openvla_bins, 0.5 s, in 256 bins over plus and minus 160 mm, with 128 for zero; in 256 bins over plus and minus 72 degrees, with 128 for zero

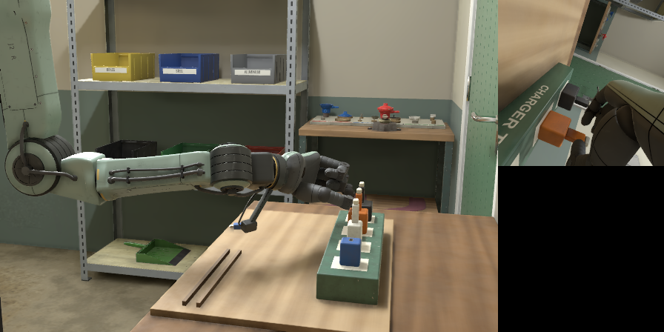R 202 59 1130, 95 30 -8, 16 -25 95, 15, tips 22 32 129, 23 80 130, 8 52 89, -14 48 79. Base. Camera 1201, 1 -98 -20

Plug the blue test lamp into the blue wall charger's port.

73 126 159 140 99 156 34 128 128 128 128 128 128 128 128 129 128 128 128 128 128 128
